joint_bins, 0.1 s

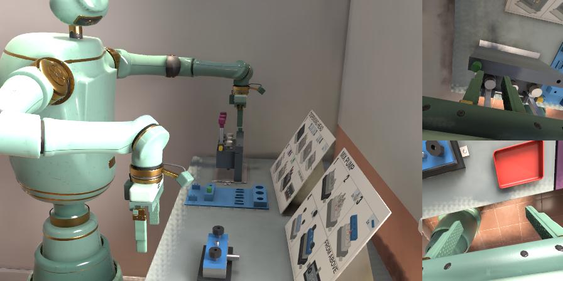R joints 37 85 -41 116 113 -101 60, 366 -436 955, 0 0 -100, 0 -100 0, 110. L joints 85 57 -80 68 118 -107 44, 541 463 979, 1 -1 -100, -1 -100 1, 32. Torso joints 349. Base. Camera 562 -1246 1404, -8 96 -28, 100 9 2

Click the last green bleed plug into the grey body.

128 128 128 128 128 128 128 255 128 125 126 141 127 129 143 74 128 128 128 128
